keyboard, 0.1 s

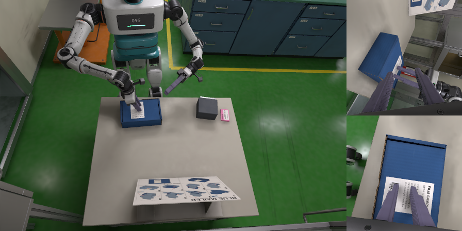R -107 1002 631, 26 96 2, 15 -2 -99, 27. L 54 940 706, -68 27 -68, 7 -90 -43, 50. Base. Camera 1885, 8 86 50, 100 -9 0

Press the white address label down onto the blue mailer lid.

L> a1 s1
